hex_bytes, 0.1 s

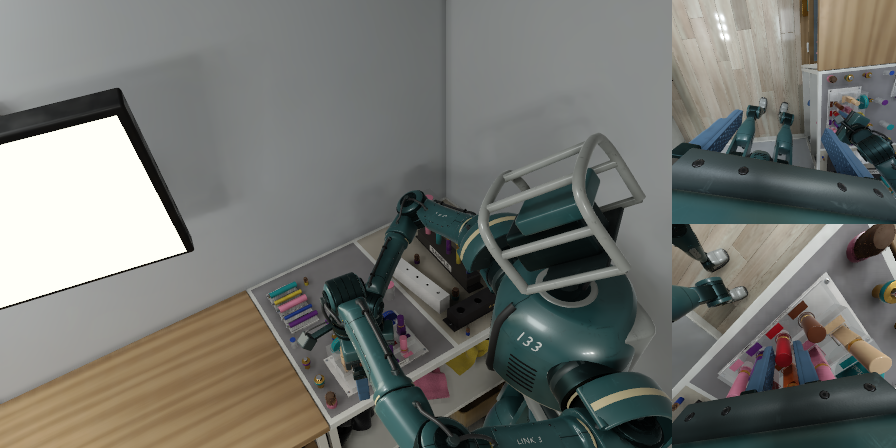R -47 1190 913, 0 100 2, -100 0 1, 26. L -70 867 641, 0 100 0, -17 0 98, 110. Base. Camera 1253, -8 62 78, 99 13 0

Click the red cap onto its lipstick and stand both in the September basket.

7FC800773800800800BBE800800800800800800000800800800
